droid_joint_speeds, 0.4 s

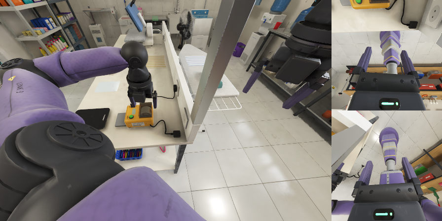R joints 121 10 -97 71 -62 98 -119, 366 2 1294, 0 0 -100, 0 -100 0, 68. L joints 38 90 -30 129 90 -96 74, 251 297 1160, 4 6 -100, 58 -81 -3, 68. Torso joints 533. Camera 83 54 1454, 50 42 -76, 64 -77 0

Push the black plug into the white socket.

[0.00, 0.00, 0.00, 0.01, 0.00, 0.00, 0.01, 0.00, 0.83, -0.68, -1.15, 0.21, -0.80, -0.07, 0.97, 0.00, 0.000]
